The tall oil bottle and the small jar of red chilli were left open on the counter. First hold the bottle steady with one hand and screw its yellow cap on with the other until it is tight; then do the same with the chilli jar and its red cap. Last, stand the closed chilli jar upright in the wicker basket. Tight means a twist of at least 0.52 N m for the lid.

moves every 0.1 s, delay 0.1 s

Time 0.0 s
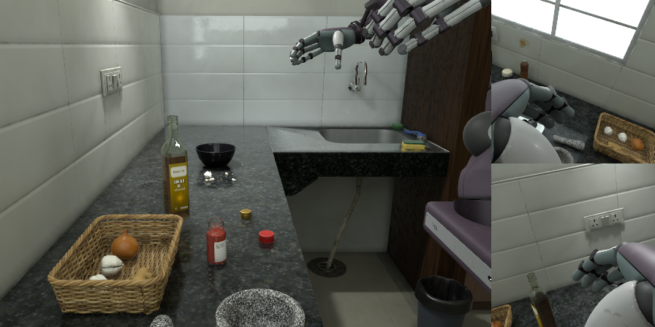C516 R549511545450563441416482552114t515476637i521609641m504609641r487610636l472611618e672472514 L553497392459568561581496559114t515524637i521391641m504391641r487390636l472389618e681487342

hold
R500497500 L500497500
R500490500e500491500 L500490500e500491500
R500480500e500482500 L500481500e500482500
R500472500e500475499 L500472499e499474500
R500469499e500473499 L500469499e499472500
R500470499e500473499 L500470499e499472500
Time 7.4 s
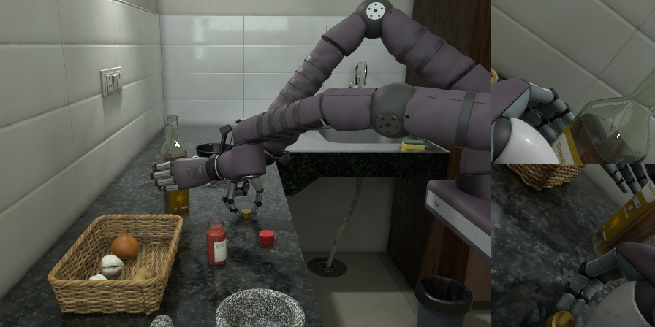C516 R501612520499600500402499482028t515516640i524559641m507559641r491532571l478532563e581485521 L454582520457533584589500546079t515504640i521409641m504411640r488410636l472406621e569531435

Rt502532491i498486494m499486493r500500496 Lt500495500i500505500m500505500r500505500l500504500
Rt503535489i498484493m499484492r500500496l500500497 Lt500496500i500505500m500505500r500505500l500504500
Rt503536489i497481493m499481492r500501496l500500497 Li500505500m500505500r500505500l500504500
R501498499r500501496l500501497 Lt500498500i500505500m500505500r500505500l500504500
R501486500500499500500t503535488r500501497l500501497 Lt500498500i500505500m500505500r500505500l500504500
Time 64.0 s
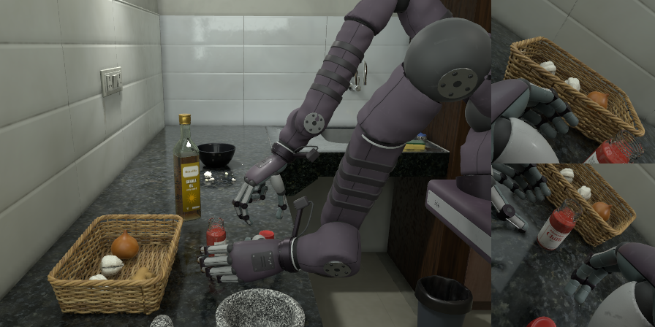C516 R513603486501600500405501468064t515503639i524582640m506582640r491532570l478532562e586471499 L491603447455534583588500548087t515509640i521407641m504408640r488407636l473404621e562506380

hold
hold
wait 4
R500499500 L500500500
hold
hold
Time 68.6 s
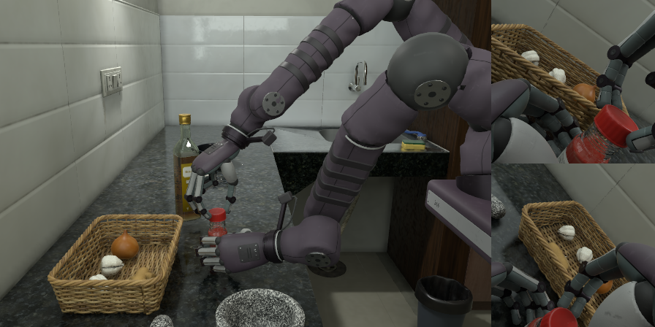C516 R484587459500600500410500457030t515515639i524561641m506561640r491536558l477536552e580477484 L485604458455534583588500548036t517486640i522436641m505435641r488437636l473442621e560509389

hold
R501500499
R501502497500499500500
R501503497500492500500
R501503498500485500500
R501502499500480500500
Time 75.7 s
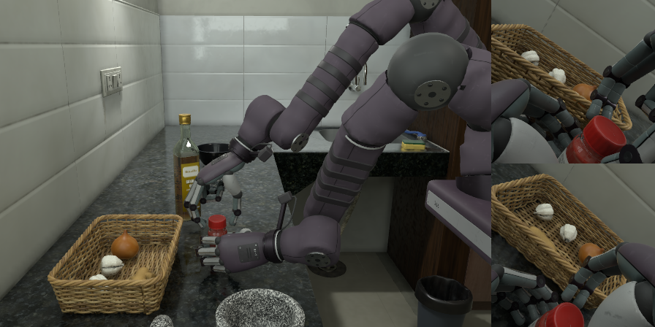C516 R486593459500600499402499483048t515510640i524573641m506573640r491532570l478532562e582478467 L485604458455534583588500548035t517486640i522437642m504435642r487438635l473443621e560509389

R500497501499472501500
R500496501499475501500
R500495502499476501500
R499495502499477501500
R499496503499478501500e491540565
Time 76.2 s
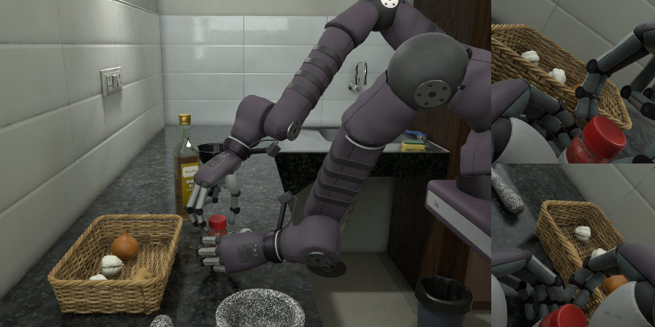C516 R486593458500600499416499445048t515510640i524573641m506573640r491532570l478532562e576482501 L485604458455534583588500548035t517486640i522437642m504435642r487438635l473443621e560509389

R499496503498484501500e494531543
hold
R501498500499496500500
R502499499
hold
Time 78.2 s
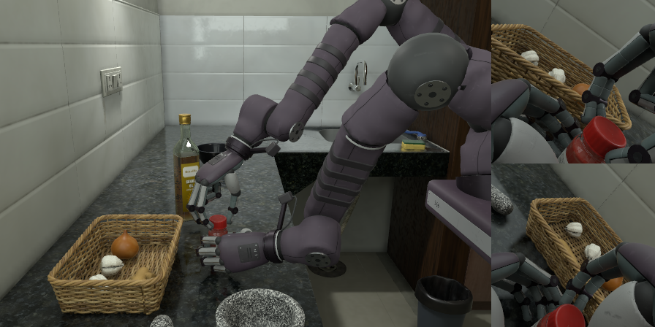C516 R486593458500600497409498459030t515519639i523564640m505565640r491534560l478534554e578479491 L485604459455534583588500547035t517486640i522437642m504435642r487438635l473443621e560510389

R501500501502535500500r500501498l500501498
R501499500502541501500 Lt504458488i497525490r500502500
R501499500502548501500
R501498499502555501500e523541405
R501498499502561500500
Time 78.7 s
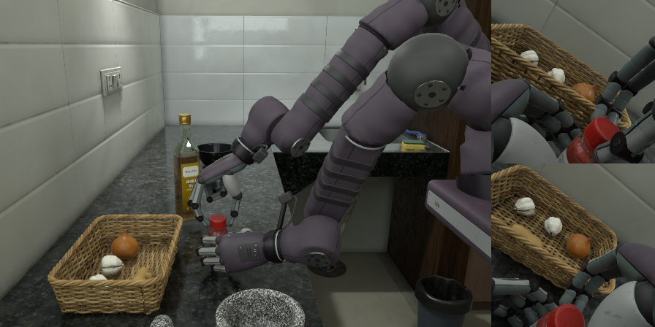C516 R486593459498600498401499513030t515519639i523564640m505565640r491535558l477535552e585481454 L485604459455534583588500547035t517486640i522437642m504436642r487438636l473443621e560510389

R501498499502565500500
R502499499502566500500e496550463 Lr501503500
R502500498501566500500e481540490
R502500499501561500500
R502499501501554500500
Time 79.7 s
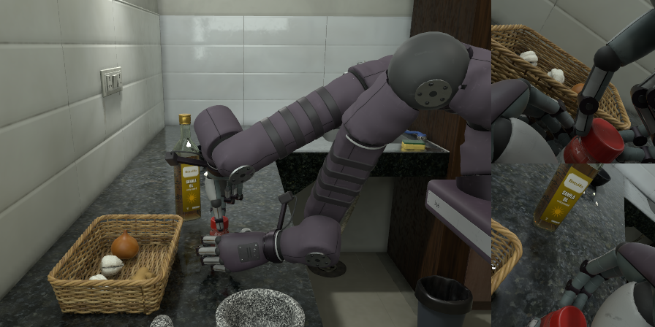C516 R485593458498600503507498600029t506520639i524561639m507566640r491536557l477536552e576513436 L485604458456534583589501546034t515486640i522439642m504436642r488436637l473443621e560509388

hold
Rt518533489
hold
Rt519534489
hold
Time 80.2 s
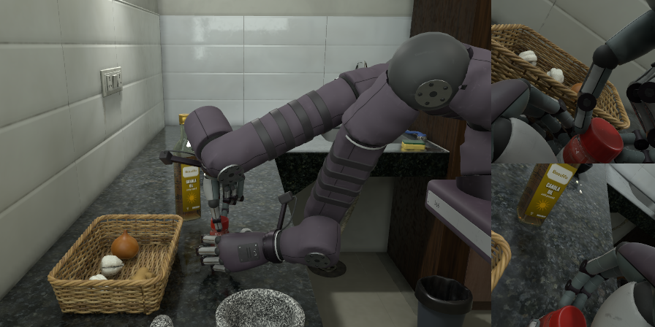C516 R485593459499600503518497598029t506519639i524561639m507566640r491536557l477536552e573517439 L486604459457534583589501546034t515486640i522439642m504436642r487436637l473443621e560509388

R502498501499500500500t520534489 Lt506470493i498516494m500510496r501505498
R503498502499493500500 L499500500501497499500t502491499i499505498m500503499r500502500
R503498502499485500500 L499500500501496499500t500501500i500499500m500499500r500499500l500499500
R503498502499480500500t518535488 Lt500503500i500496500m500496500r500497500l500496500
R502498503500480500500t505535489i497484494m499486494 Lt499506500i500493500m500493500r500494499l500493500
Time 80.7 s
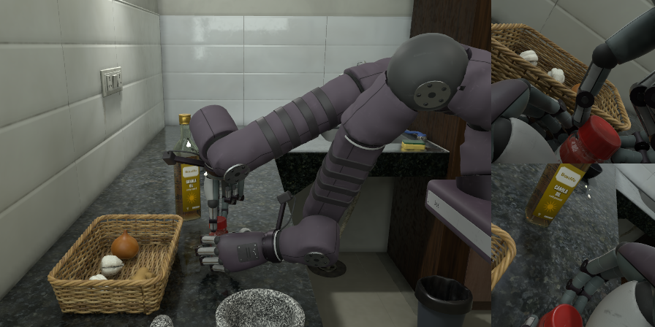C516 R486593459499600502508498600030t525519639i523564640m506562639r491536557l477536552e575514437 L485604459455534583588500548036t516487640i522438642m504435642r487435637l473443621e560510389

R501498502500483500500t496533490i498482493m500488494 Lt499515499i500482498m500484499r500488499l500477500
R501498501500487500500t492531491m500489495 L502500501500499500500t500513500i499476498m500483499r500482499l500478501
R501498501500492501500 Lt500507500i499484499m500488499
R501495500500495501500t491524494i498485495m501491496 L503498498i499496500r500493500l500491499
R498483500500496500500t492521495i498487496m501492497 L509494486t500499500
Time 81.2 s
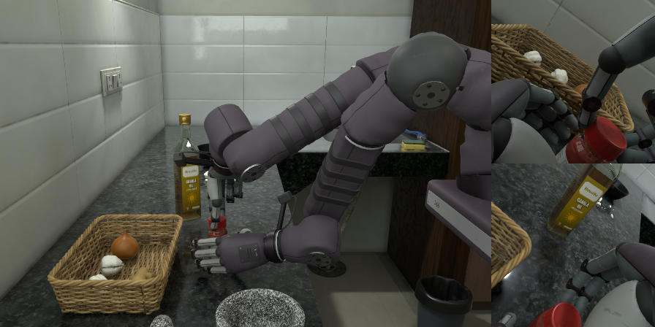C516 R486593459499600501488498599029t525520639i524565640m505562639r491536557l477536552e580508434 L485605458454534582587500549073t515502640i521413640m504415641r487415636l473417622e560510389

R494467500500496500500 L516488472500499500500
R485451500500491499500t496522494i498488496m500490496 L522478458499497498500
R476442500499485499500t498524494i498487496m500489495 L525469451498494496500
R463442503499475500500t499528492i498485495m500487494 L527463448496492494500
R454450506499466500500t500531491i498484495m500485493 L530461448494492493500
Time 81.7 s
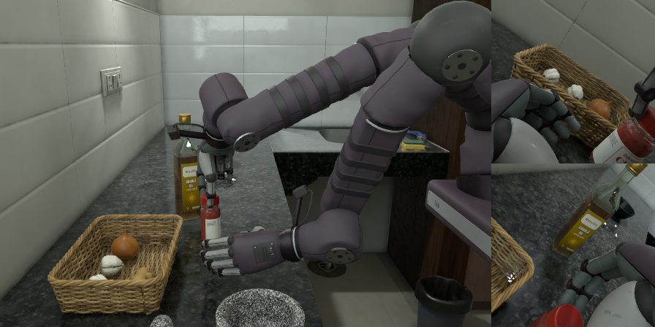C516 R480577459500600501475499597031t518519639i523564640m506565640r491536557l477536552e580502437 L492597444451536579585498553071t515501640i521415641m504415641r487414636l473413620e564501381

R445464507499461501500t500533490i498483494m500484493 L533460449490494493500
R442479508499460502500 L533459451487497494500
R447493508500463502500 L528454456484501495500
R456502508500467502500 L519450462483504495500
R467507507500472502500 L509448472485507496500
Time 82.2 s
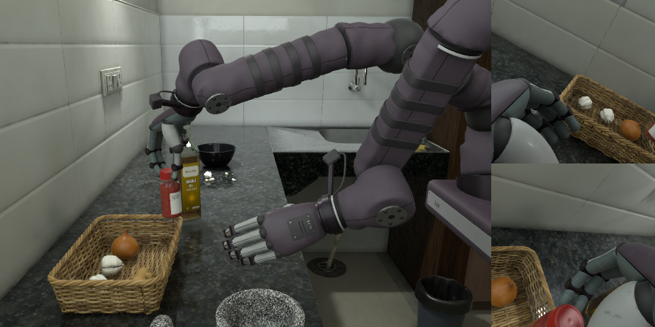C516 R458566461500600501429499570030t516519639i524563640m506564640r491536557l477536552e572501451 L504581423450553569581500559071t515501640i521415641m504415641r487414636l473413620e583476373

R476508506499478502500 L501451480488507495500
R486505504499486502500 L496457490492507493500m500501500
L494464497495506492500
R499500501 L496476501
L499487502
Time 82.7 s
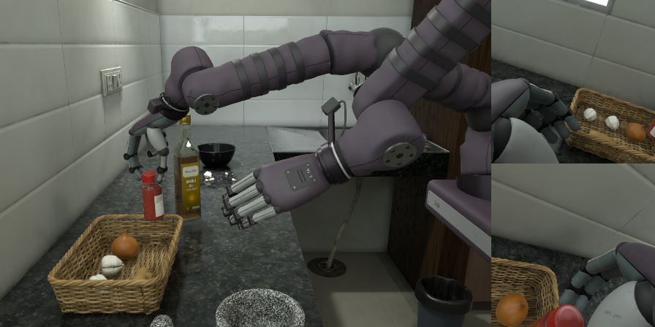C516 R449569463498600500414498551030t516519639i524563640m506565640r491536557l477536552e567505458 L504564416461566565586501551071t515501640i521415641m504416641r487414636l473413620e603461371

L501495501500501499500
hold
L501499501
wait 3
R502499501 L501500502
hold
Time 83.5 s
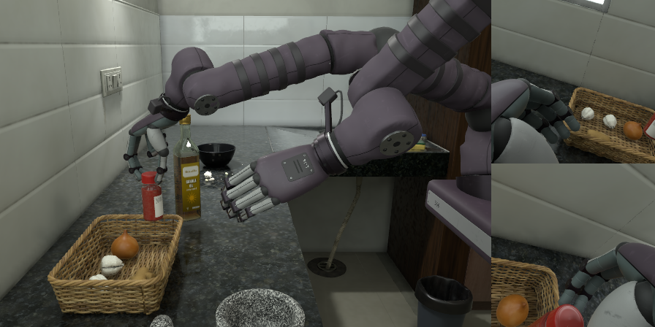C516 R449569463498600500414498551030t516519639i524563640m506565640r491536557l477536552e567505458 L504562416463567565587499550071t515501640i521415641m504416641r487414636l473413620e605460371

hold
hold
R502501501t500533490i497485495
R502513501
R502527502
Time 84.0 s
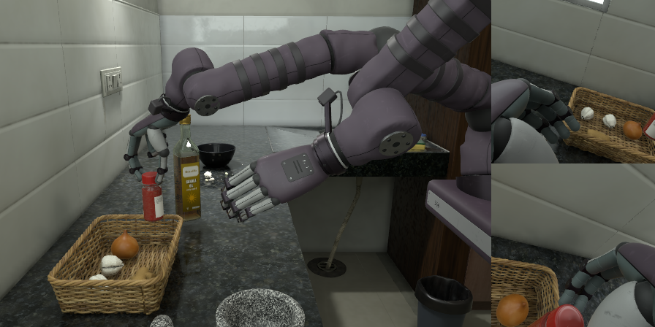C516 R449569463498600500414498551030t515519639i524563640m506565640r491536557l477536552e567505458 L504562417463567565587499550071t515501640i521415641m504416641r487414636l473413620e605460371

R502538501
R502541501
R502538500
R502532501
R502524501
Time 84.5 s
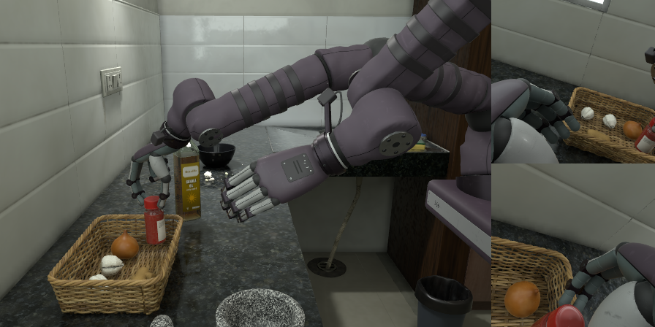C516 R450585463498600500414498551030t514519639i524563640m506565640r491536557l477536552e566510456 L504562417463567565587499550071t515501640i521415641m504416641r487414636l473413620e605460371

R501517501
hold
R501504501
hold
hold
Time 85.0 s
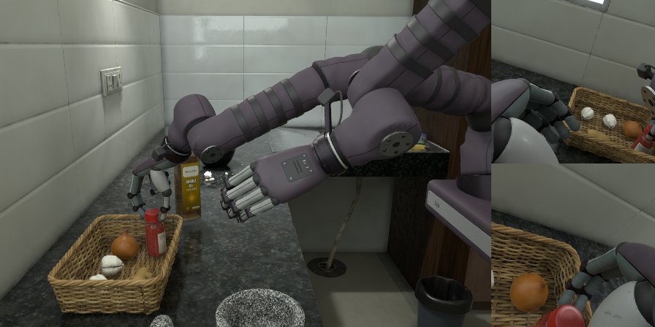C516 R450591463498600500414498551030t514519639i524563640m506565640r491536557l477536552e565513455 L504562417463567565587499550071t515501640i521415641m504416641r487414636l473413620e605460371

R502500501t502525493i498489496m500487495
Rt500509499i499496499m500495499
Rt500499500i500501500m500501500
R501500501t500497500i500503500m500503500
Rt500496500i500505500m500505500
R502498501t500486500i500516500m500516500r500498505l501498504
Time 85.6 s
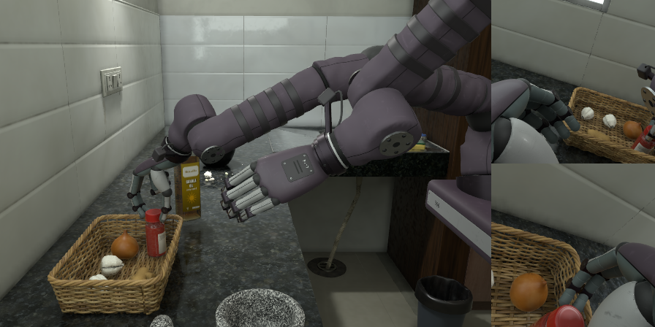C516 R450591464498600500414498551036t515515640i524566640m506567640r491536557l477536552e565513455 L504562417463567565587499550071t515501640i521415641m504416641r487414636l473413620e605460371

R505484501500500501500t500485499i500513500m500512500r500496508l501496507
R510470500500500503500t501492499m500506500r500497509l501497507
R519461499501500509500t501500500r500499507l500499506e527462475
R529461500501500515500r500500504l500500504e541459458
R536463503500501519500t500502500r500500502
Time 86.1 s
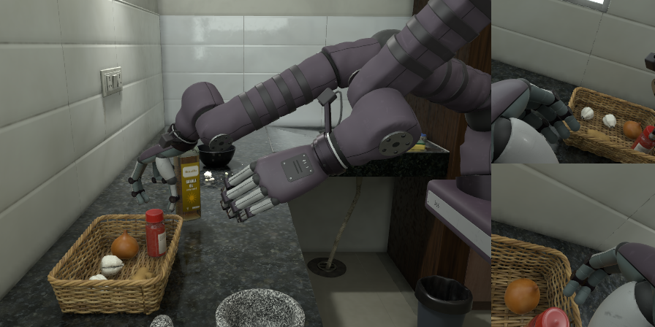C516 R453583463492600500414493551061t515503639i524580640m506579640r491533568l478532561e569506453 L504562417463567565587499550071t515501640i521415641m504416641r487414636l473413620e605460371

R538466508497501520500r500499501
R536471509496500518500
R531476509496499515500r500500501 L501499501
R522483506497500510500l500499500
hold
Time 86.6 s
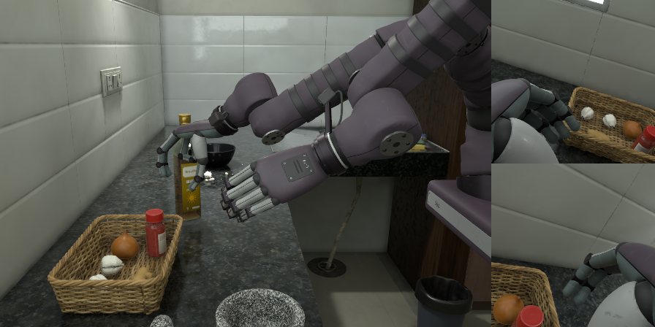C516 R466570465467594496418473551060t515505639i524580640m506579640r491532570l478532562e589494434 L504562417463567565587499549071t515501640i521415641m504416641r487414636l473413620e605460371

hold
L501499501
hold
hold
hold
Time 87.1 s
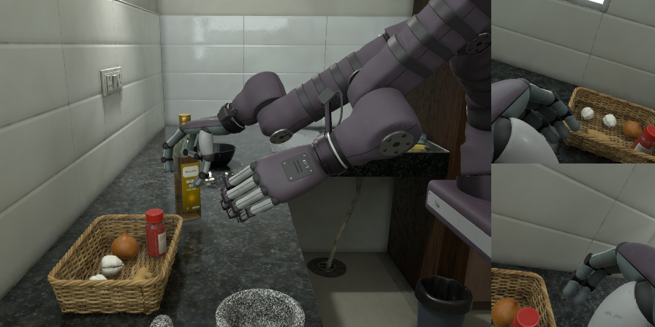C516 R467569466464593495419472552060t515505639i524580640m506579640r491532570l478531562e592493432 L504562417463567565587499550071t515501640i521415641m504416641r487414636l473413620e605460371

hold
hold
hold
hold
hold
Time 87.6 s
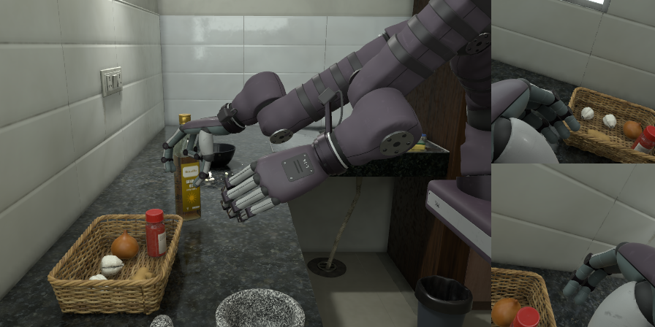C516 R467569466464593496419472552060t515505639i524580640m506579640r491532570l478531562e592493432 L504562417463567565587499550071t515501640i521415641m504416641r487414636l473413620e605460371

done
